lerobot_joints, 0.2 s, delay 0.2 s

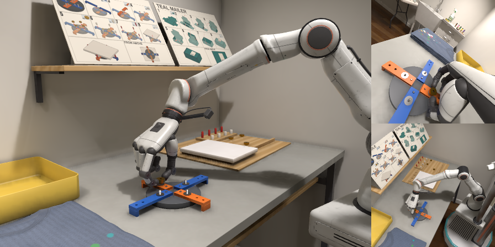R joints -38 30 87 25 63 -106, 477 491 27, 0 -1 -100, -23 97 -1, 14, tips 20 42 154, 30 90 156, 9 64 98, -14 59 89, -31 58 80. Torso joints 368. Base. Camera -263 913 358, 81 -56 -18, -57 -82 0
{"j1.pos": -38.0, "j2.pos": 30.3, "j3.pos": 87.0, "j4.pos": 25.1, "j5.pos": 63.3, "j6.pos": -105.6, "grip.pos": 10, "thumb_x.pos": 20.0, "thumb_y.pos": 41.7, "thumb_z.pos": 154.1, "index_x.pos": 30.2, "index_y.pos": 89.7, "index_z.pos": 156.3, "middle_x.pos": 9.1, "middle_y.pos": 63.6, "middle_z.pos": 98.1, "ring_x.pos": -14.0, "ring_y.pos": 58.7, "ring_z.pos": 88.6, "little_x.pos": -30.9, "little_y.pos": 58.3, "little_z.pos": 79.7, "t1.pos": 367.7, "forward.pos": 0.0, "left.pos": 0.0, "turn_left.pos": 0.0}

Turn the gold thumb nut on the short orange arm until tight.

{"j1.pos": -38.0, "j2.pos": 30.3, "j3.pos": 87.0, "j4.pos": 25.1, "j5.pos": 63.3, "j6.pos": -105.6, "grip.pos": 0, "thumb_x.pos": 9.9, "thumb_y.pos": 52.5, "thumb_z.pos": 153.7, "index_x.pos": 39.4, "index_y.pos": 79.1, "index_z.pos": 154.8, "middle_x.pos": 9.1, "middle_y.pos": 63.6, "middle_z.pos": 97.4, "ring_x.pos": -14.1, "ring_y.pos": 58.7, "ring_z.pos": 88.3, "little_x.pos": -30.4, "little_y.pos": 58.4, "little_z.pos": 79.3, "t1.pos": 367.6, "forward.pos": -0.1, "left.pos": 0.1, "turn_left.pos": 0.0}
